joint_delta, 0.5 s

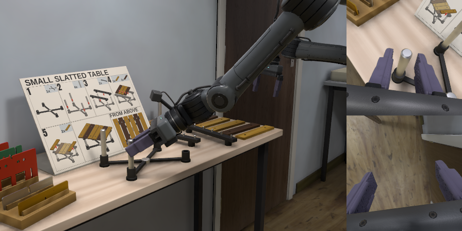R joints -11 -4 -2 112 15 -93 90, 395 -223 111, 14 8 -99, 96 -25 11, 94. L joints 6 65 -51 75 19 -27 -90, 481 642 89, 72 44 -54, 53 -85 0, 36. Torso joints 574. Base. Camera -108 1428 415, 49 -84 -24, -86 -51 0

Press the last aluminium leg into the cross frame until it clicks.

L440585489717572397458500 B500500500
